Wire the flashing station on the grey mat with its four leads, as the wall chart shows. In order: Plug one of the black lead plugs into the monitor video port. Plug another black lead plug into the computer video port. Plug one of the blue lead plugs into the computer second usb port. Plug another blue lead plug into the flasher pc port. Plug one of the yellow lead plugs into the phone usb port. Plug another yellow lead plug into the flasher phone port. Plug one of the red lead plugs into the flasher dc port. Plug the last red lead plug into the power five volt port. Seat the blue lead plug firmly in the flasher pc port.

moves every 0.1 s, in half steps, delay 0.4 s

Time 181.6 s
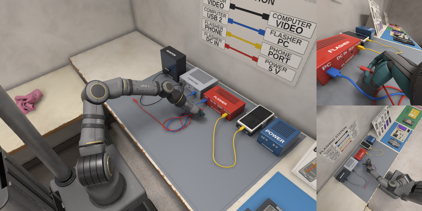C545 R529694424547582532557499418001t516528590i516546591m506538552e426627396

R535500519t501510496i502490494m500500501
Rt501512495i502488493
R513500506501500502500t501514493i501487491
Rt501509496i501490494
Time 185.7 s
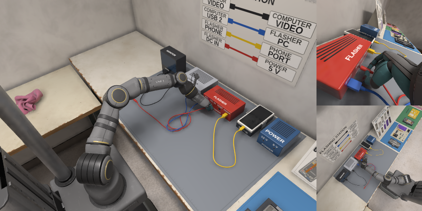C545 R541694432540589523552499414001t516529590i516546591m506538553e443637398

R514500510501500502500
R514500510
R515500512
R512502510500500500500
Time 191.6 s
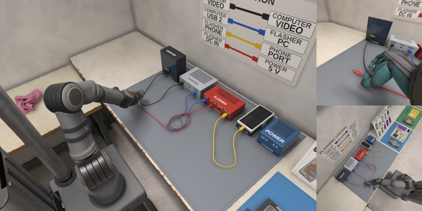C545 R449690454465582545578500562011t514523591i514556592m506536562e419601364

R491554522
R497550514
R498542507
R501526502
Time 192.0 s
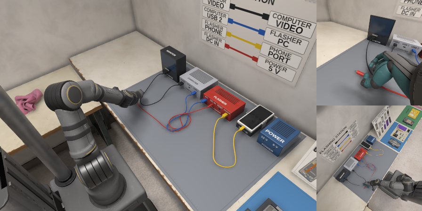C545 R448693458465582545578500562011t514523591i514556592m506536562e416603368

R502514499
hold
hold
hold
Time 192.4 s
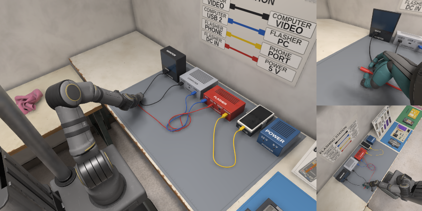C545 R447701461465582545578500562011t514523591i514556592m506536562e411609376

Rt500501500i500497500
Rt500503500i500495500
Ri501495500
Rt500504500i501494500
Ri501494500
Rt500503500i501494500
Rt500503500i501494500
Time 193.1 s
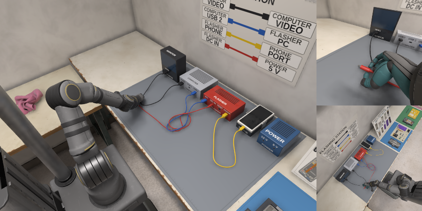C545 R447702461465582545578499562009t515524591i514554592m506536562e410610377

Rt500500499i500498499
Rt500505497i501494496m500500499
Rt500508496i501492495m500500497
Rt500505498i501494497
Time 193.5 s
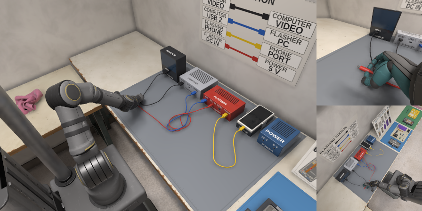C545 R447702460465582545578499562003t515527591i516548592m506536562e410610377

Rt500504499i500496498m500500497
Ri501496498m500500497
hold
Rm500500497
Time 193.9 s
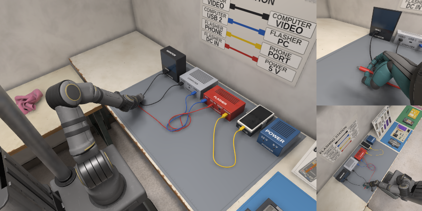C545 R447702461465582545578499562001t515527590i516545592m506536561e410610377

hold
hold
Rt501506497i501493496m500501499
Rt501508496i501492495e488506502
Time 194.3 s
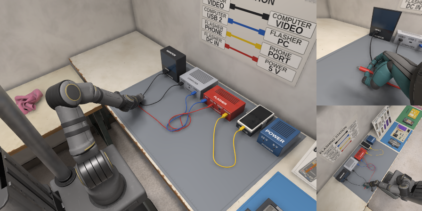C545 R447702461465582545578499562001t515527591i516546592m506537557e410610377

Rt501509496i501491495m500501499e478510504
R499478492498502501500m500500499
R498452482497508497500
R502424463494524496500
R509412442490544495500
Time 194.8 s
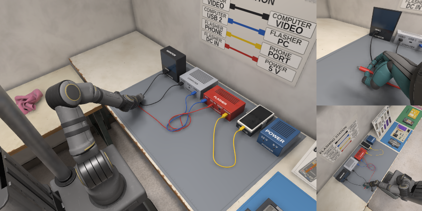C545 R447702461465582545578499562001t515527590i516545592m506537555e410610377

R519416421488566496500t503510495i496493496m500500499
R530430404484582497500t503512494i496492495e466474393
R541444390485592499500t503513493i496490494e459488409
R551454382485598499500t504515492i498488492e461496427
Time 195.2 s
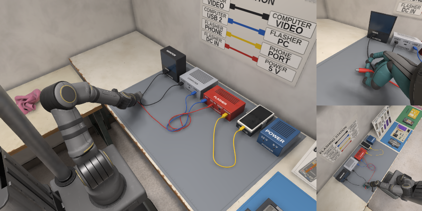C545 R447697459467583545580499559001t513527591i522544592m506537554e409607372

R561462374486598497500t504516491i502485489e469500443
R566468370486596497500t504517490i503483487e479500459
R571476366489590498500e486500467
R577482364490584501500t503517490e487502475
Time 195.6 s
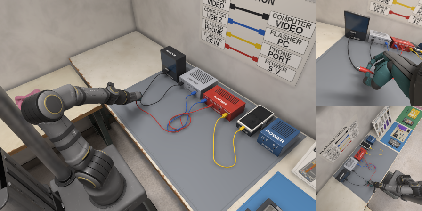C545 R451685444488587547598502521001t512528591i517545592m506537553e405602356

R579488365492578503500e491502482
R582492367492576503500e497502491
R584494368494574502500e501500502
R587498369494574502500
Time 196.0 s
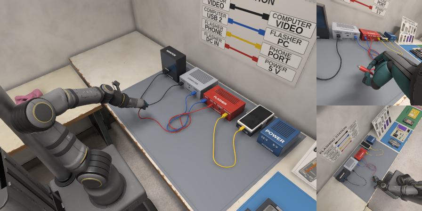C545 R461681425511590542596501473001t513528591i516544592m506537553e402602348

R590500370495574504500t502517490
R590504372495574504500
R593504373495570504500
R595504375496562501500
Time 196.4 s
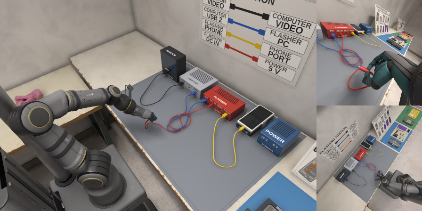C545 R472680407522592533582501443001t513528591i516544592m506537553e401602346

R598502376499552496500t501517490i504483486
R600502377500540494500
R604500380501532491500
R607500383501526491500
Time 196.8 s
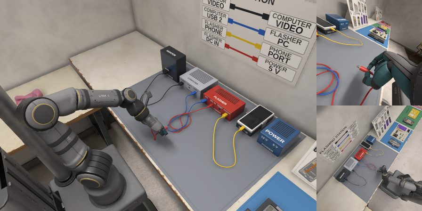C545 R486680385531593520552501415001t513528591i516544592m506537553e404601350

R612498386501524491500
R615498389501522491500t501517491
R619496394503522490500
R621496399503520490500
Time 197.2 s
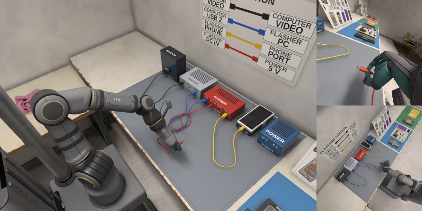C545 R501681367536592512532500405001t512528591i516544592m506537553e412599353

R627496404502514489500e625510398
R631498409502506489500
R637500413502496487500t506515493
R639502420502486489500
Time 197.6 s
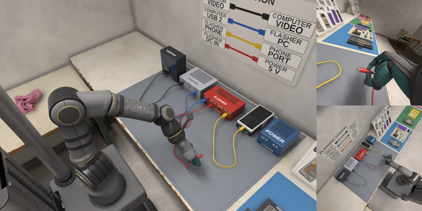C545 R517681350540591508521500402000t509528590i516544592m506537553e427597349

R643504430502480487500
R647506441503474486500
R648512468502470487500e587560441
R645518497502468487500e591570452
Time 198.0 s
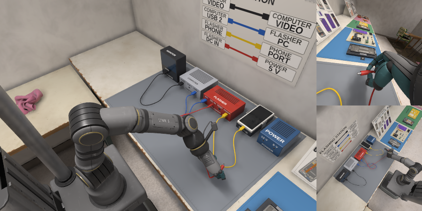C545 R537681337545589508518500402000t506529589i516543592m506537553e445599334

R629528541501468491500
R607534581501468496500
R581540613499470498500
R560542632498472501500
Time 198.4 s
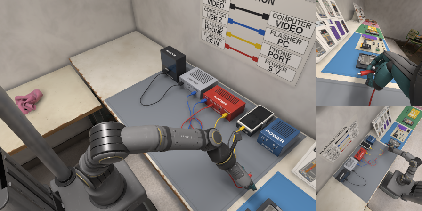C545 R558682329548586516530501405000t506529589i516543592m506537553e457606325

R541538626498478501500
R527530605498482501500
R515518571
hold
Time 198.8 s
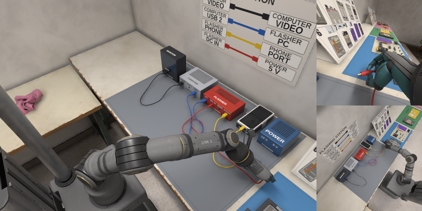C545 R574688340547585523545500410000t505529589i516542592m506537553e471616322

Rt510510497i503488489
R502500506t510506499i502492493m500501499
Rt510505500i502494495
hold
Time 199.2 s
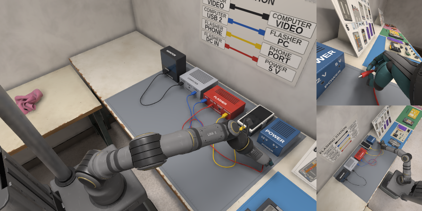C545 R578692355544586526552500415000t504530589i516541591m506537553e478623328

Rt507507498i502492494
hold
hold
hold
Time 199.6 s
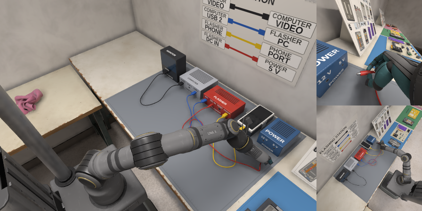C545 R578693356544586527553500415001t507527590i516543592m506538552e479623329

hold
R498500501
hold
hold
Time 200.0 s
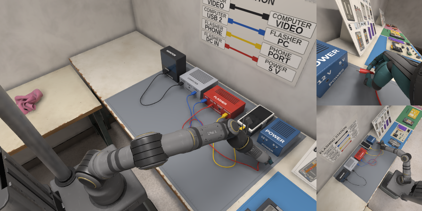C545 R579693356544586527553500415002t510527591i516543592m506538552e479623329

hold
hold
hold
hold
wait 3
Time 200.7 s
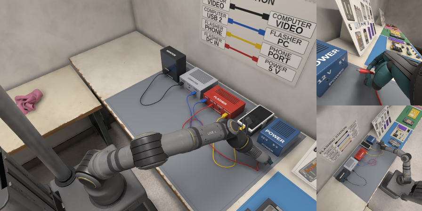C545 R578693356544586527553500415002t510527591i516543592m506538552e479623329

Rt503507497i501494495m500500501
Rt503506498i501495497
Ri501496497
Rt504505498i501496498m500499501
Ri501497498
Rt503504498m500499502
hold
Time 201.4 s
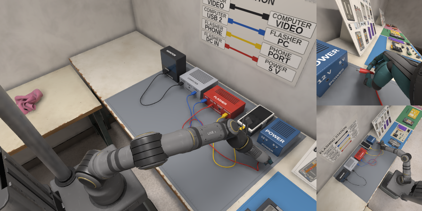C545 R578693356544586527553500415002t510527591i516543591m506538552e479623329

Ri499497499m500500502
Rt502504499m500500502
hold
hold
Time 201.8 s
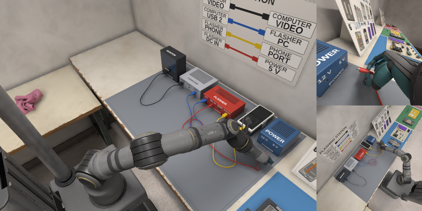C545 R578693356544586527553500415002t512526591i517544592m506537554e479623329

R500508500e504508494
R500516500500502500500
R500530500
R498538501500504500500
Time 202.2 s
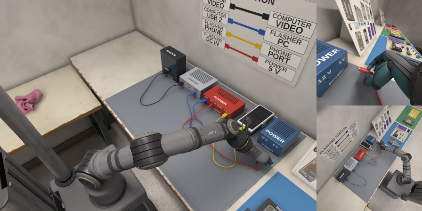C545 R578693356544586527553500415002t512526591i516545592m506537556e479623329

R497546499500506500500
R497546499
R499542496500506500500
R499532498
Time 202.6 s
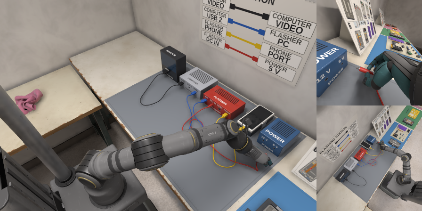C545 R578694356544586527552500415002t512526591i516545592m506537556e480624328

R500520500500504500500
hold
R500504500
hold
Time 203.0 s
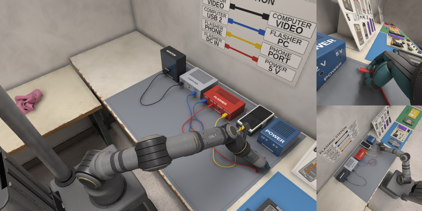C545 R578700356545586525550499414002t512526591i516545592m506537556e482627329

hold
Rt501502499i501498499
Rt499500500i500499500
Rt500499500i500501500
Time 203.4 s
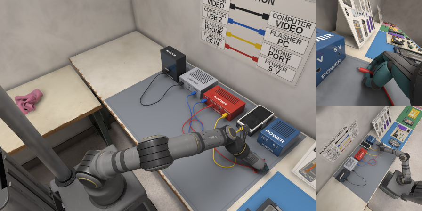C545 R578704356545586525549499413002t512526591i516545592m506537556e482628330

Rt500498500i500502500
Rt500497500i500502499
Rt500496500i500503499
Rt500492500i498510499m500500502
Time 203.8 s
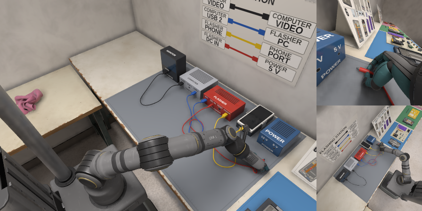C545 R578704356545586525549499413002t513526591i516545593m506537556e482628330

Rt501492500m500499504
Ri499506500m499500504
Rt501498500m499500504
Rt501503500
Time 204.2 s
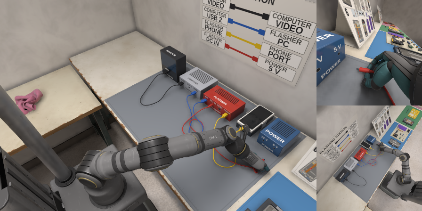C545 R578704356545586525549499413005t513524591i516547592m506537556e482628330

Rt501505500
R500500500502494499500t500505500
R499502503504486494500t500504500
R499504503506476492500
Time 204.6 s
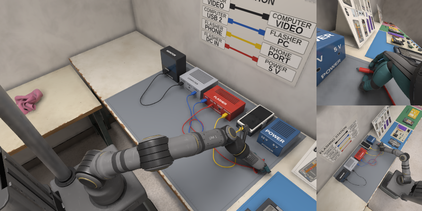C545 R578704356545586525549499413018t514516590i514556592m505537560e482628330

R497506503507470489500
R497508503506472492500
hold
hold
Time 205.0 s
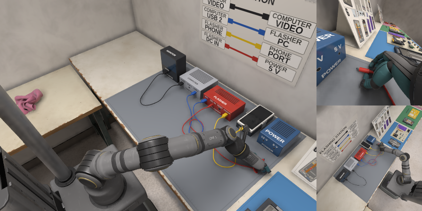C545 R578704356545585526551500414012t514521591i514556592m505537562e482628329

hold
hold
Rt499500500i500498500
Rt499502499i500496499m500500498
